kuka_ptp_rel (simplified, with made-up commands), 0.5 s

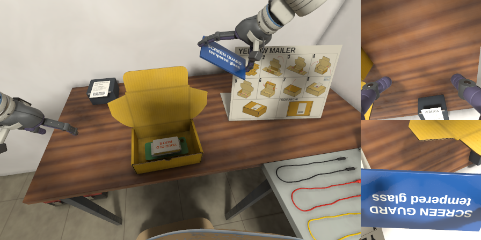R joints 112 44 -87 94 -73 3 73, 531 -242 1149, 50 30 -81, 20 87 44, 126, tips 0 -90 136, 0 91 136. L joints 121 47 -114 119 -68 2 57, 424 280 1038, 31 -9 -95, 24 97 -1, 80, tips 0 49 146, 0 -48 147. Torso joints 540. Base. Camera 95 -15 1405, 63 -12 -76, -19 -98 0

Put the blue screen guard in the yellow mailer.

R: PTP_REL {A1 8.22, A2 -8.19, A3 -8.96, A4 -0.11, A5 0.54, A6 14.20, A7 -0.47}
R: SET_index({index_x 0.0, index_y -1.7, index_z 0.5})
L: PTP_REL {A1 0.12, A2 0.07, A3 0.05, A4 0.20, A5 -0.08, A6 0.02, A7 0.13}
L: GRIP(79.9)
SET_base({forward 0.1, left -0.1, turn_left 0.07})
